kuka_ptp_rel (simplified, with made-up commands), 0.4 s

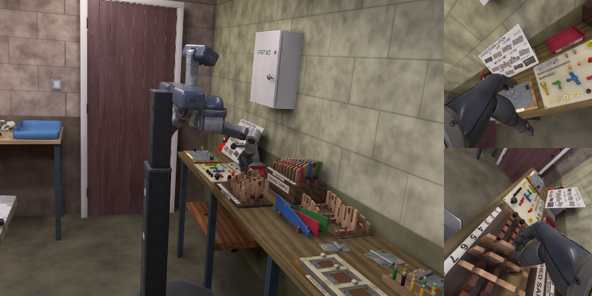R joints -82 81 105 113 -44 -94 -130, 355 10 127, 16 -6 -99, -3 100 -6, 0, tips 15 40 124, 24 55 126, 6 55 125, -10 42 56, -22 42 51. L joints 107 59 -29 91 66 -109 -28, 221 611 288, -1 0 -100, -97 -26 1, 96, tips 15 12 123, 21 -106 124, 4 -106 125, -13 -107 122, -28 -104 102. Torso joints 671. Base. Camera -466 -1918 710, 32 92 -22, 95 -32 7

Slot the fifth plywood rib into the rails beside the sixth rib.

R: PTP_REL {A1 2.62, A2 -0.64, A3 1.23, A4 -1.34, A5 1.24, A6 -2.65, A7 -2.04}
